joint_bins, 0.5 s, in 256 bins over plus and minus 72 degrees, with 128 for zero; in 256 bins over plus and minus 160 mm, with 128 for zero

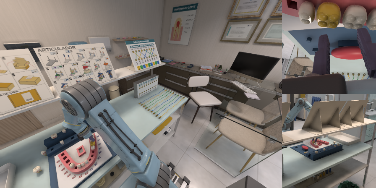R joints -21 33 -3 111 -24 57 -80, 480 118 100, -15 -20 -97, 99 -1 -15, 36. Torso joints 510. Base. Camera 5 124 697, 61 -57 -56, -68 -73 0

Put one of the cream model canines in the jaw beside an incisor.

124 140 101 115 110 141 150 144 128 128 128 128
